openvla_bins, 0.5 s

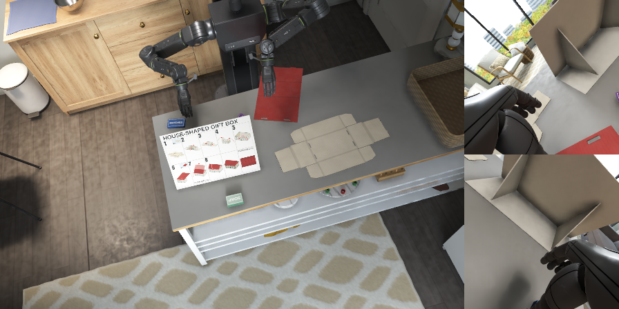R -218 -239 2119, 13 54 83, 13 82 -55, 80, tips 12 -7 104, 18 85 105, 3 86 105, -10 87 102, -24 84 88. L 167 -328 2008, 10 56 82, 0 -82 57, 81, tips 13 10 103, 18 -89 104, 3 -90 105, -11 -90 102, -24 -88 86. Base. Camera 2518, -12 -50 -86

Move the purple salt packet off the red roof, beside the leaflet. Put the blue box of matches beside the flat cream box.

78 154 141 120 140 147 254 128 128 128 128 128 128 128 128 128 128 128 128 128 129 128 63 175 158 114 160 190 255 128 128 128 128 128 128 128 128 128 128 128 128 128 128 128 128 128 128
